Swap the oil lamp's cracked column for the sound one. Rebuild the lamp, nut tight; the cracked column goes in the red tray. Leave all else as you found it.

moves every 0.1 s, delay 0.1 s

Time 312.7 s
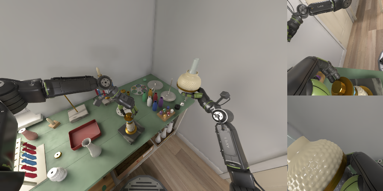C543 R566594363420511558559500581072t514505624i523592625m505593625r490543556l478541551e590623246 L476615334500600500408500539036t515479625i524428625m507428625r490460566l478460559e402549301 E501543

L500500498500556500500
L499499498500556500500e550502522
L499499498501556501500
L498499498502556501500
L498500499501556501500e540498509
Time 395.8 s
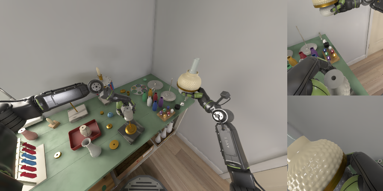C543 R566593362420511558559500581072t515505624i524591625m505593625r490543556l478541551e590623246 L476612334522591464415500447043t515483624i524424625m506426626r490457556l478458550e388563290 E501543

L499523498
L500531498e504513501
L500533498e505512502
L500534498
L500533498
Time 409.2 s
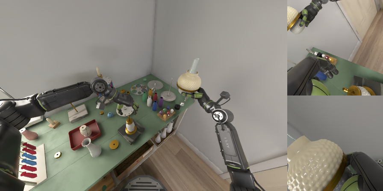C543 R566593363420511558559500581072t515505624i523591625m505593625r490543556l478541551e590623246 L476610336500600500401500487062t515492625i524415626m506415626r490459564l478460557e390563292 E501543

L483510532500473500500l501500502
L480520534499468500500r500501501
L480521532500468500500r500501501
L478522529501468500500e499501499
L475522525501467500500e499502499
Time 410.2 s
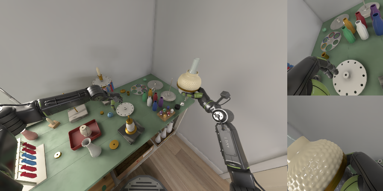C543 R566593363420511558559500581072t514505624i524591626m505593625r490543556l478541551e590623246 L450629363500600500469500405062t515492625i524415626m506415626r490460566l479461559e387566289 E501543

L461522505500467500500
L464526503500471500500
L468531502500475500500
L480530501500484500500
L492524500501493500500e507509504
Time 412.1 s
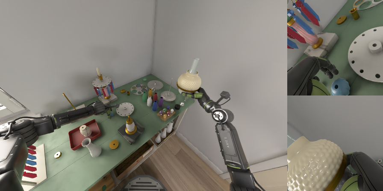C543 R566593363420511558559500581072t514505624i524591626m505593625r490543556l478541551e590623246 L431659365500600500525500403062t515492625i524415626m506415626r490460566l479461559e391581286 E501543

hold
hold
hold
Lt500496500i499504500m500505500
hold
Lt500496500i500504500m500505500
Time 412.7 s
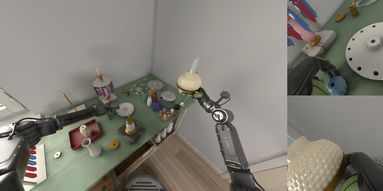C543 R566593363420511558559500581072t514505624i524591626m505593625r490543556l478541551e590623246 L431661365500600500525500403056t515489625i524418626m506418626r490460566l479461559e391582286 E501543

Lt500496500i500504500m500505500
Rt507555483i496469497 Li500505500m500505500
Lt499496500i500505500m500505500
Lt499496500i500505500m500505500
Lt500496500i500506500m500506500
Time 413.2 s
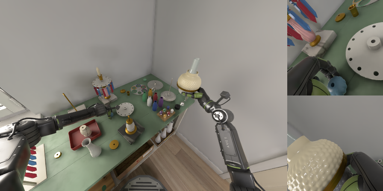C543 R566593363420511558559500581072t515505624i523591625m505593625r490543556l478541551e590623246 L431660365500600500525500403044t515484625i524424626m506426626r490460566l479461559e391582286 E501543

Lt500495500i500506500m501506500
Lt500495500i500506500m501506500
Lt500499500i500502500m500501500
Lt501493499i500504499m500503499r500500499l500500499
Lt501486497i499506498m499506497r500500497l500500497
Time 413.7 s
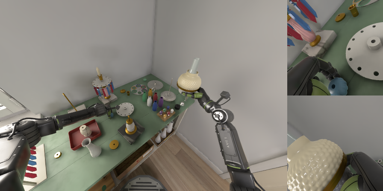C543 R566593363420511558559500581072t515505624i523591625m505593625r490543556l478541551e590623246 L431660365500600500525500403037t515482625i524429626m506430626r490460566l479461559e391582286 E501543

Lt502481496i499509498m500509497
L500496499r500500497
L500483499t501482496i499510498m500509497r500500497l501499498
L500467499500501500500l501499498
L504457496500506500500r500500497l501499498
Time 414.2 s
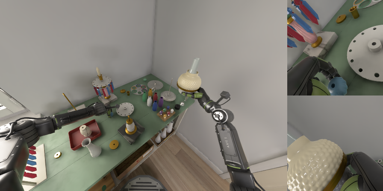C543 R566593362420511558559500581072t515505624i523591625m505593625r490543556l478541551e590623246 L431654365500600500525500403033t515479624i524430625m506431625r490460561l479460555e389579286 E501543

L511454491500513500500r500499497l500500498e487476496
L519457485500522500500e486475494
L525461481500529500500r500499497l500500498
L527466480500531500500
L528465480500532500500
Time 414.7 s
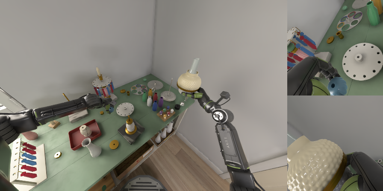C543 R566593363420511558559500581072t515505624i523591625m505593625r490543556l478541551e590623246 L441633358500600500484500401033t515479624i524430625m506431625r490459557l479459552e382568282 E501543

L528466479500532500500r500499499l500499499
L528465479500533499500
L527466479500532499500
L528465479500532499500r499499499
L529466479500532500500e506486510
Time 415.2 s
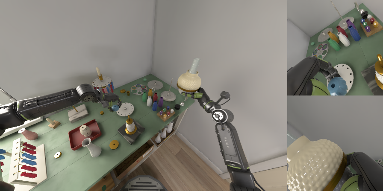C543 R566593363420511558559500581072t515505624i523591625m505593625r490543556l478541551e590623246 L455617348500600500435500424033t515479624i524430625m506431625r490458556l478458551e381561281 E501543

L528466480500532500500
L528465479500533500500
L528466479500532499500
L527472480500531500500
L524481482499528500500
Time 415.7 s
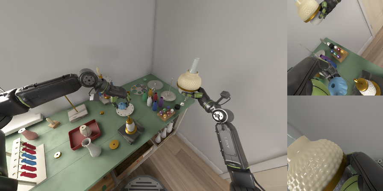C543 R566593363420511558559500581072t515505624i523591625m505593625r490543556l478541551e590623247 L471598337500600501402500478033t515479624i524430625m506431625r490458556l478458551e387555290 E501543

L516498487499519500500
Rt505555483i498468497 L507513493500509500500
L501512497
L499504498
hold
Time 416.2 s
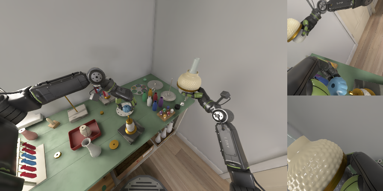C543 R566593363420511558559500581072t515505624i524591626m505593625r490543556l478541551e590623246 L476601334500600500400500497033t515479624i524430625m506431625r490458556l478458551e391557293 E501543

hold
L500508499e500501500
L500517499e502505501
L500520499e502508501
L500519499e501510500
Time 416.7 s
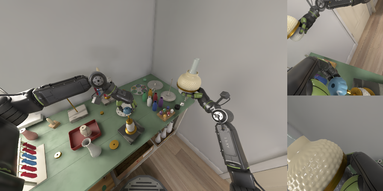C543 R566594363420511558559500581072t515505624i524591626m505593625r490543556l478541551e590623246 L476607334500600500400500496033t515479624i524430625m506431625r490458556l478458551e391560293 E501543

L500515498e501509500
L500510499e502505501
L499508498e501504500
L499507499e500502500
Le500502500
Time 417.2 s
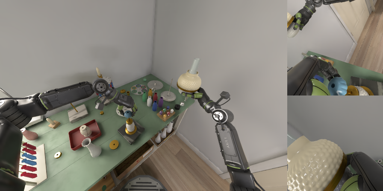C543 R566593363420511558559500581072t515505624i524591626m505593625r490543556l478541551e590623246 L476614334500600500400500496033t515479624i524430625m506431625r490458556l478458551e391562293 E501543

hold
hold
L499499498
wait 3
L499499498
hold
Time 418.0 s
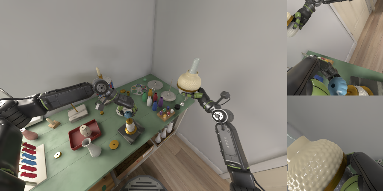C543 R566593363420511558559500581072t515505624i524591626m505593625r490543556l478541551e590623246 L476614334500600500400500496033t515479624i524430625m506431625r490458556l478458551e391563293 E501543

hold
L499506499t503483496r500499500
L499512499
L499510499
L499503498
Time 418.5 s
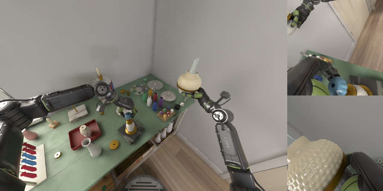C543 R566593363420511558559500581072t515505624i524591626m505593625r490543556l478541551e590623246 L476618334500600500400500496033t516478624i524430625m506431625r490457556l478458551e391564293 E501543

hold
hold
L499508498t500484497i499511498
L499518498
L499521498
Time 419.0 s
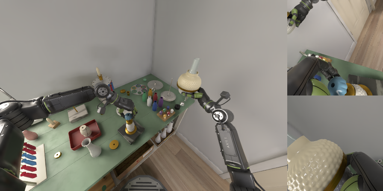C543 R566593362420511558559500581072t515505624i524591626m505593625r490543556l478541551e590623246 L476622334500600500400500496032t515478624i524430626m506432625r490457556l478458551e391566292 E501543

L499516499
L499509499
hold
hold
hold
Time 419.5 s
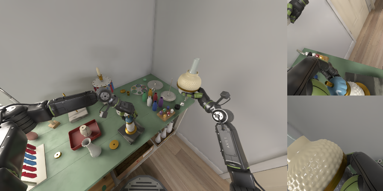C543 R566593363420511558559500581072t515505624i524591626m505593625r490543556l478541551e590623246 L476627334500600500400500496031t515478624i524431626m506432625r490457556l478458551e392569292 E501543

L499499498500501499500t501492499i499505499m500504499
L499499498500502499500t500501500i500500501m500501500
L499499498500502500500t500502500i500498500m500498500
L499499498500503500500t500504500i500496500m500496500
L499499499500503500500t500510500i500488499m500488500r500501502l500501501
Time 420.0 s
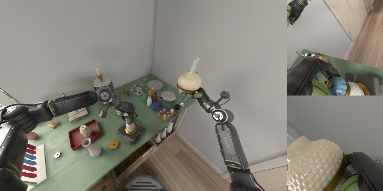C543 R566593363420511558559500581072t515505624i524591626m505593625r490543556l478541551e590623246 L476627333500600500400500500036t515480624i524429626m506430625r490457556l478458551e392569292 E501543

L500496499500502500500t500520500i500478499m500476499r500500504l500502504
L500482499500501500500t500515500i499483499m500481500r500501504l500501503e501491503
L499467499500501500500m500490500r500503504l501502503e499483503
L499457498501501500500r500503504l501501504e499480503
L501458492500503500500r500502504l501501504e499483502
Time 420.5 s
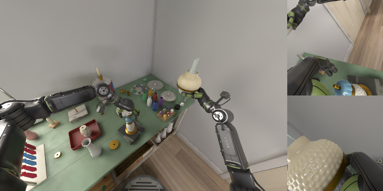C543 R566593363420511558559500581072t515505624i524591626m505593625r490543556l478541551e590623246 L476616333500600500400500503074t515498624i524408625m506408625r490460562l478461556e392564293 E501543

L504477476500509500500r500500502l500499503e497491499
L507501460500515500500r500500502l500500502
L508519450500522500500
L507527450500527500500r500499502
L500533455500530500500r500499501
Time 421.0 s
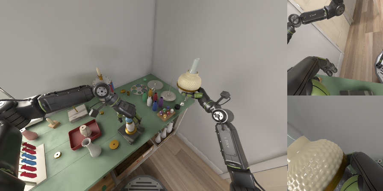C543 R566593363420511558559500581072t515505624i524591626m505593625r490543556l478541551e590623247 L480617314500600500406500534074t515498624i523408625m506408625r490460565l478461560e391565293 E501543

L489535464500532500500
L475536478500533499500e503514498
Rt507555483i496468497 L464535492500532499500
L455533504500530500500
L452532510500528500500
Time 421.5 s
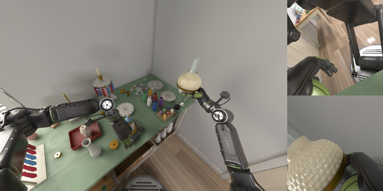C543 R566593363420511558559500581072t515505624i523591626m505593625r490543556l478541551e590623246 L466636305500600500440500580074t515498624i523408625m506408625r490460566l478461560e391573291 E501543

L455533513500525500500
L464535511500520501500
L478532506501512501500
L491525502501505500500e506506503
L498514500501502500500e505503503
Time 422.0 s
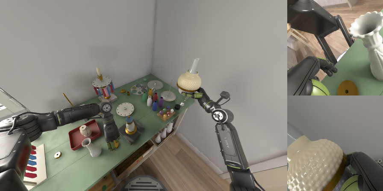C543 R566593363420511558559500581072t516505624i523591626m505593625r490543556l478541551e590623246 L450653310501600499467501594074t515498624i523408625m506408625r490460566l478461560e393578290 E501543

hold
hold
hold
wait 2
L500498500
Rt505555483i497468497
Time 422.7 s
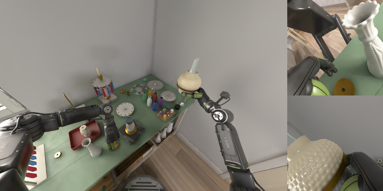C543 R566593363420511558559500581072t516505624i523591626m505593625r490543556l478541551e590623246 L450654310500600500467500594074t515498624i523408625m506408625r490460566l478461560e394578291 E501543

hold
hold
L500508498
L501517498
L500518498
L500514499
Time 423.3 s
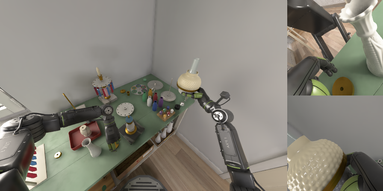C543 R566593363420511558559500581072t515505624i523591626m505593625r490543556l478541551e590623246 L451659310500600500467500594074t515498624i523408625m506408625r490460566l478461560e396581291 E501543

L499508499
hold
hold
hold
Rt504555483m502469493 Lt500495500i500507500m500505500
L500499499
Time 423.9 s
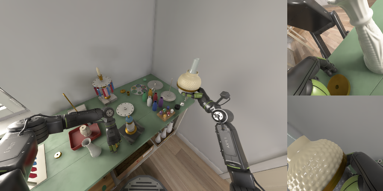C543 R566593363420511558559500581072t515505624i523591626m505593625r490543556l478541551e590623246 L450662310500600500467500594074t515498624i523408625m506409625r490460566l478461560e396582291 E501543

Lt500495500i500507500m500505500
Lt500495500i500506500m500505500
Li500506500m500505500
Lt500496500i500506500m500505500
Lt500496500i500505500m500505500
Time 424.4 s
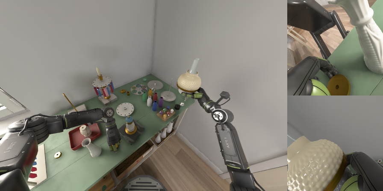C543 R566593363420511558559500581072t514505624i523591626m506593625r490543556l478541551e590623246 L451662310500600500467500594057t515490624i523419625m506417625r490460566l478461560e396582291 E501543

Lt500496500i500500501m500505500
Lt500501500i500499500m500505500
Lt500499500i500501500m500501500
Lt501492500i500504500m500503499r500500499l501500499
Lt501484498i500507499m500505498r500500497l501500497
Lt501481498i499509499m500508498
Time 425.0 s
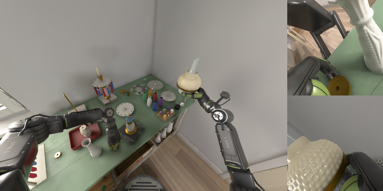C543 R566593363420511558559500581072t514505624i523591626m506593625r490543556l478541551e590623246 L451662310500600500467500594052t515488624i524421626m506422625r490460565l479461559e396582291 E501543

Lr500500497
L499490499t501482498i499511499m500510498r500500497l501499497
L499475499
L503461499500497500500i499510499r500500497
L508455499500493500500r500499497l500500498e491480501
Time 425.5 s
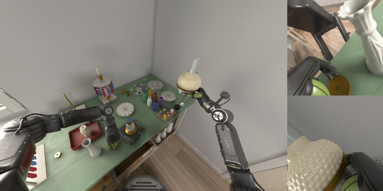C543 R566593363420511558559500581072t514505624i523591626m506593625r490543556l478541551e590623246 L451653310500600500466500594051t515488624i524422626m507422625r490460561l479460555e394579290 E501543

L517453499500486500500e493480502
L528453500500477500500r500499497l500500498
L535453501499471500500
L534453504499468500500
L530452510500467500500r500499499l500499499
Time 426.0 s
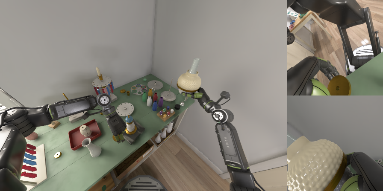C543 R566593363420511558559500581072t514505624i523591626m506593625r490543556l478541551e590623246 L466628311500600500430500571051t515488624i524422626m507422625r490459557l479460552e390570291 E501543

L524452515500468500500e498479503
L517453522500468500500e498476503
L511453530500468500500r499499499l500499499
L507457533500469499500
L504463534500470499500
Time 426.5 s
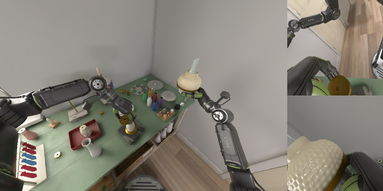C543 R566593363420511558559500581072t514505624i523591626m506593625r490543556l478541551e590623246 L475604325500600500402500520051t515488624i524422626m507422625r490458556l478459551e389558292 E501543

L502479527500476500500
L501501515500486500500
L500513505500495500500
L500509500
hold
